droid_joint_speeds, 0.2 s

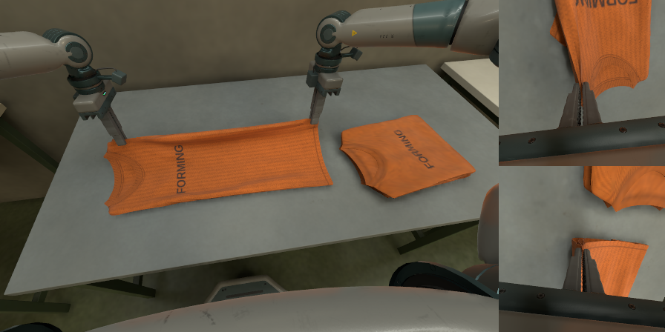R joints 101 42 -115 90 -75 79 -47, 625 -295 896, -15 0 -99, -99 -2 15, 4. L joints 100 45 -113 91 103 -81 -47, 618 317 896, -15 0 -99, -99 -1 15, 5. Torso joints 680. Base. Head -8 55. Camera 128 -10 1394, 56 -8 -82, -14 -99 0

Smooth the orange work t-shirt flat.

[-0.20, -0.24, 0.03, -0.56, 0.13, 0.12, -0.32, 0.98, -0.19, -0.23, 0.05, -0.55, 0.14, -0.10, -0.33, 0.98, 0.000, 0.000, 0.000, 0.00, 0.00, 0.00]
